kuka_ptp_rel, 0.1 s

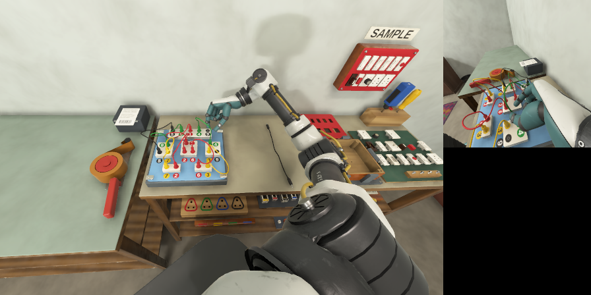R joints 26 56 92 109 -84 -1, 467 -328 147, -29 67 -68, 89 44 5, 6, tips 15 32 124, 16 62 125, 6 44 74, -10 40 66, -21 39 59. Torso joints 284. Base. Head -38 46. Camera 95 -55 578, 48 -42 -77, -61 -79 5

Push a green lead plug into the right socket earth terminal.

PTP_REL {A1 -0.56, A2 1.53, A3 2.66, A4 0.33, A5 0.87, A6 2.51}
GRIP(5.9)
